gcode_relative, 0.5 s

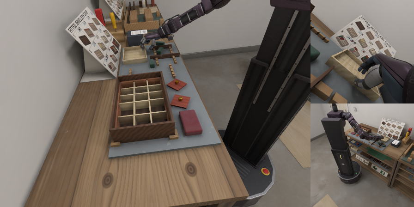R 228 -621 912, 41 -23 -88, 77 -44 47, 21, tips 13 22 105, 20 56 106, 5 57 105, -8 34 56, -18 33 50. Base. Camera 703 183 1319, -39 -62 -68, -81 59 -7

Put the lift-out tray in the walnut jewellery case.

G91 G1 X0.1 Y-0.5 Z-12.2 A0.0 B-0.1 C0.1 S2.1
M100 (thumb) -0.6 8.3 0.1
M100 (index) 0.1 -10.1 0.2
M100 (middle) 0.0 -7.7 0.1
